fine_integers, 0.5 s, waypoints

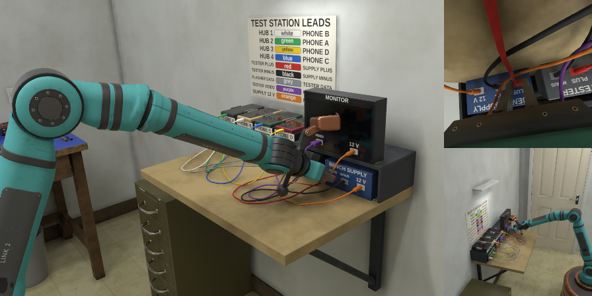R 981 -192 41, 85 -5 -53, 6 100 0, 20. Camera 67 -878 535, 59 74 -33, 77 -64 -7
98098,-19226,4112,675,21300,-374,1953

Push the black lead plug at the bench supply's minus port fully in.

84142,-16957,14935,724,21701,-311,1953
